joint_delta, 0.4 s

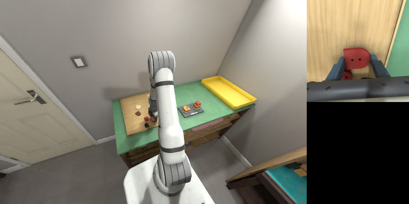R joints 15 40 122 0 18 68, 485 -114 833, 0 0 -100, -99 -11 0, 55. Torso joints 544. Base. Head -25 45. Camera -2 116 1578, 64 -30 -71, -42 -91 0

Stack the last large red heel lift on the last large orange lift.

R556464491503546303492 B500500500 E500500
